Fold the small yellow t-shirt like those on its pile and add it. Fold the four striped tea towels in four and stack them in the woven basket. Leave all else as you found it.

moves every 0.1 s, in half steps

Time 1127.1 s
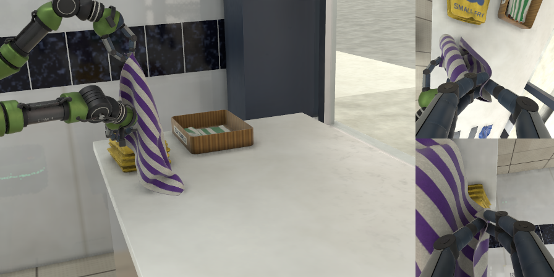C518 R430615619480562576403500475000t500492647i512506647m488505648e356566519 L439560635542590513580456541000t500506645i512497646m488495647e329566617

Rt500510496i500495498m500491497
Rt500520491i500489494m500485493
Rt500528485i500483490m500479489
Rt500529483i500480489m500477488
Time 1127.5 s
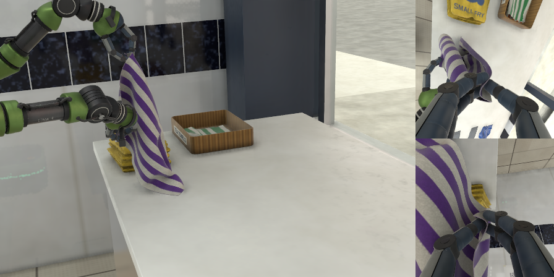C518 R430615619480562576403500475000t500494647i512506647m488505648e356566519 L439560635542590513580456541000t500506645i512497646m488495647e329566617

hold
hold
hold
hold
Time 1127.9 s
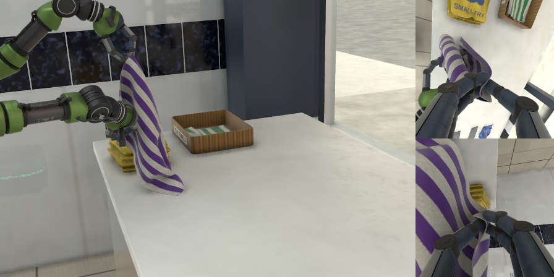C518 R430615619480562576403500475000t500494647i512506647m488505648e356566519 L439560635542590513580456541000t500506645i512497646m488495647e329566617

hold
R503492481494504493500 L497502497
R506486461488506487500 L495504495502500499500
R509480443484508482500 L494506493503500497500
